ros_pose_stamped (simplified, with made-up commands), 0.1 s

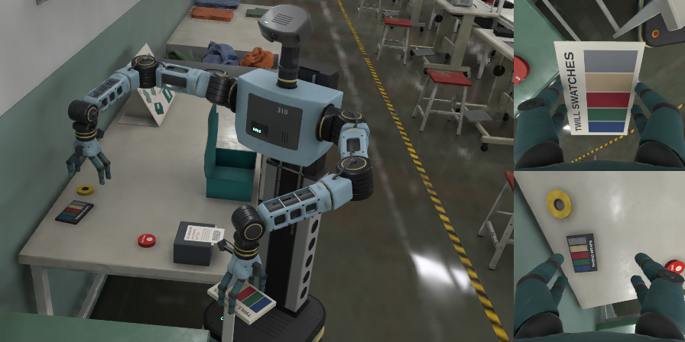R 459 -468 927, -2 0 -100, -27 96 1, 97, tips 19 -56 131, 19 57 131, -19 56 131, -19 -57 131. L 574 214 881, 0 0 -100, -99 17 0, 94, tips 19 55 132, 19 -56 132, -19 -55 132, -19 55 132. Base. Camera 1452 733 1807, -76 -44 -48, -54 84 8
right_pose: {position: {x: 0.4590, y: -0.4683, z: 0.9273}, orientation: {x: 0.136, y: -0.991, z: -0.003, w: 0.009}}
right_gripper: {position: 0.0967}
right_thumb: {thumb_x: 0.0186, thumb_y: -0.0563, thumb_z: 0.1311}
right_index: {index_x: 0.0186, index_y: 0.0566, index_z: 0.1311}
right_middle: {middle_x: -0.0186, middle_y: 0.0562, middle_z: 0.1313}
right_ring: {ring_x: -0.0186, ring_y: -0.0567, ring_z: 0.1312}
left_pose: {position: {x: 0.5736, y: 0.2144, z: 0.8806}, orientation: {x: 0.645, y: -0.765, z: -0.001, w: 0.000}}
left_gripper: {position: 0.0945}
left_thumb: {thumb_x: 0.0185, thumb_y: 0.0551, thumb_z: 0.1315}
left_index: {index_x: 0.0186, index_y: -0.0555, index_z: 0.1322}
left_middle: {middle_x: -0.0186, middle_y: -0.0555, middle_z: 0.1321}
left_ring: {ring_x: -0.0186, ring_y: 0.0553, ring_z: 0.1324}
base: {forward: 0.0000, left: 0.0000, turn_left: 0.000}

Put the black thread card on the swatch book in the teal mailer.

right_pose: {position: {x: 0.4891, y: -0.4989, z: 0.8882}, orientation: {x: 0.166, y: -0.986, z: 0.000, w: 0.002}}
right_gripper: {position: 0.0971}
right_thumb: {thumb_x: 0.0186, thumb_y: -0.0564, thumb_z: 0.1310}
right_index: {index_x: 0.0186, index_y: 0.0570, index_z: 0.1307}
right_middle: {middle_x: -0.0186, middle_y: 0.0565, middle_z: 0.1309}
right_ring: {ring_x: -0.0186, ring_y: -0.0570, ring_z: 0.1309}
left_pose: {position: {x: 0.5735, y: 0.2146, z: 0.8811}, orientation: {x: 0.645, y: -0.765, z: -0.001, w: 0.001}}
left_gripper: {position: 0.0795}
left_thumb: {thumb_x: 0.0185, thumb_y: 0.0409, thumb_z: 0.1332}
left_index: {index_x: 0.0186, index_y: -0.0340, index_z: 0.1344}
left_middle: {middle_x: -0.0186, middle_y: -0.0338, middle_z: 0.1339}
left_ring: {ring_x: -0.0186, ring_y: 0.0336, ring_z: 0.1341}
base: {forward: 0.0000, left: 0.0001, turn_left: 0.000}
